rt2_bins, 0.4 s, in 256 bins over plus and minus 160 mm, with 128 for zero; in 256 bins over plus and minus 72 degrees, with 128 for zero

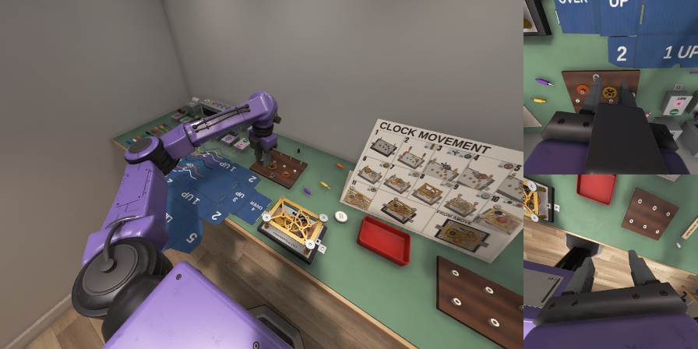R 370 -247 315, 0 0 -100, 46 -89 0, 62. L 543 305 91, -1 -1 -100, 25 97 -1, 33. Base. Head 32 46. Camera 118 43 538, 58 37 -72, 53 -85 0

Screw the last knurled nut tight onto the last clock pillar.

0 128 128 128 128 128 128 87 165 154 107 128 128 139 167 128 128 128 128 128
